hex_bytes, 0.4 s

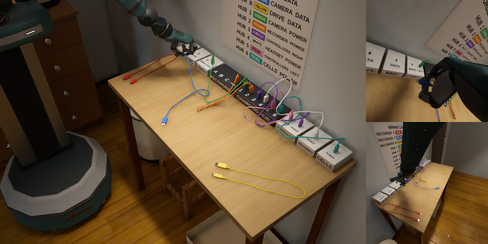R -27 799 1242, 9 100 4, 100 -9 1, 2, tips 18 34 107, 19 57 107, 6 46 62. Base. Camera 897, -3 68 73, 100 5 0

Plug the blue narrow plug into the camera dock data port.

80B9527B08485F352AFF9800800800800800800800800800800800800
